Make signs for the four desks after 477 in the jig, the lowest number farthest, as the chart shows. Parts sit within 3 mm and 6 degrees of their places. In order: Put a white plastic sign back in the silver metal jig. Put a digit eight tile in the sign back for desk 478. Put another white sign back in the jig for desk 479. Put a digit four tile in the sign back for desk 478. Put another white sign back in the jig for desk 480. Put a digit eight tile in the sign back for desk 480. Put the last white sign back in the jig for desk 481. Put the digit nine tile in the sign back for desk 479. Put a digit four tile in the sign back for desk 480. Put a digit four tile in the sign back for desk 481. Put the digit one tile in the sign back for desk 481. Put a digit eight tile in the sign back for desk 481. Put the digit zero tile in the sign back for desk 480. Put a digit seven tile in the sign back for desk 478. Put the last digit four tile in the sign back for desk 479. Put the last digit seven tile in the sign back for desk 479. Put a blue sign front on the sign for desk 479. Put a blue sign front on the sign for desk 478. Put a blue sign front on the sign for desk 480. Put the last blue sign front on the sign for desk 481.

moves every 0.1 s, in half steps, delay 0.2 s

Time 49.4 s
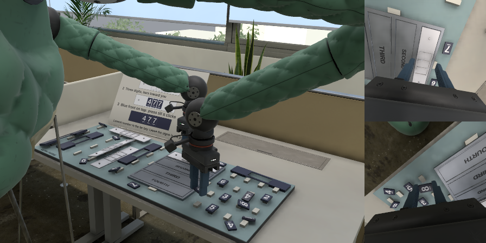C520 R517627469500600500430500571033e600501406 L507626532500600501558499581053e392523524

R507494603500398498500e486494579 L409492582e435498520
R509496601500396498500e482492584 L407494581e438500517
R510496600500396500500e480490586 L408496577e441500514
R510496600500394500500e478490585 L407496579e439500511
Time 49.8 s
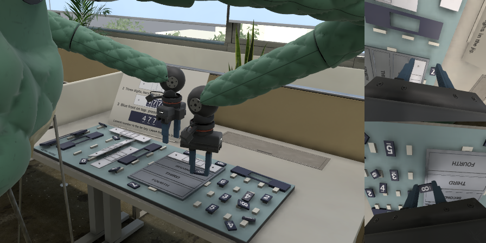C520 R519626488501600499401501515033e598500421 L491625547500600500559500581053e374520530

R508496599502398500500e474490586 L410496578e444502508
R508502591500406500500e475502574 L407496579e447504507
R506512582500416500500e475520564 L404496585e447504505
R505520561500434500500 L409498580e456504503
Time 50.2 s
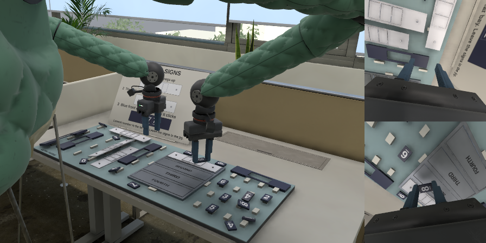C520 R521627512500600499421500439033e594498436 L469625567500600500558500581053e359518533

R503520538502456500500 L423496565
R501512521502474499500 L442494549
R500508506 L459494533
R498502500 L478498515
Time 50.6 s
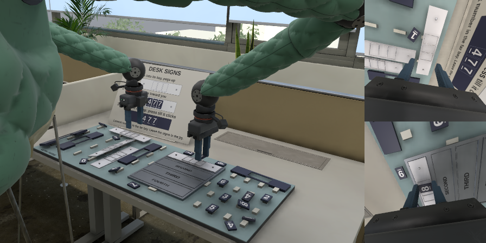C520 R522631519500600500441500419033e591501443 L456625579500600500558500581053e348517534

R499500498 L490502506
hold
L498500500
hold
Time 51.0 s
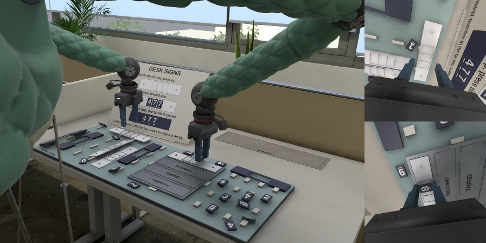C520 R522632520501600500442500419033e590501444 L453626581500600500558500581053e346518534

hold
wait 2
L499496498
R499496496
hold
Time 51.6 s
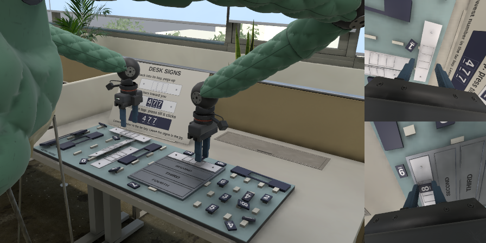C520 R522632520501600500442500419033e590501444 L453626581500600501558500581053e346518534

L499496498
hold
hold
L499496498
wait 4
